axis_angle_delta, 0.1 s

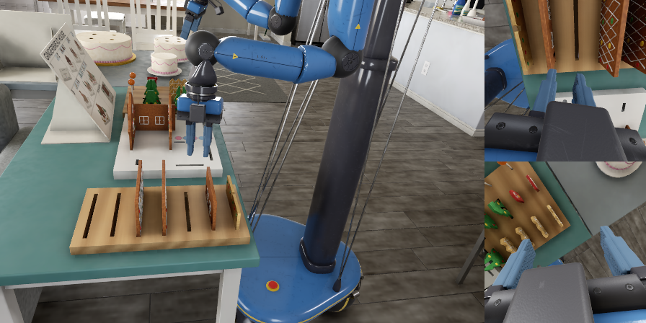R 414 -449 253, 28 -20 -94, -32 -94 10, 94. L 370 288 140, 1 14 -99, 99 -16 -1, 26. Base. Camera 378 1033 549, -13 -86 -50, -99 10 9

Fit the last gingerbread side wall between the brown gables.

right position: 0.0 0.0 0.0
left position: -1.8 3.6 -1.0; rotation: 0.17 -0.06 0.98 8.4
base: 0.0 0.0 0.0
